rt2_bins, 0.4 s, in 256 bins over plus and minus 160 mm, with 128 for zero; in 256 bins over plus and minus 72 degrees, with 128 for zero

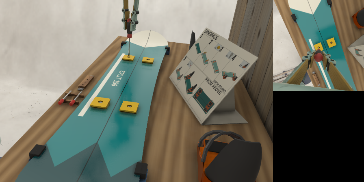R 539 -628 189, 0 0 -100, -52 -85 0, 32. Base. Camera -764 -834 483, 88 10 -46, 14 -99 7

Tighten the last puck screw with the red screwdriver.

0 127 126 128 128 128 191 221 128 128 128
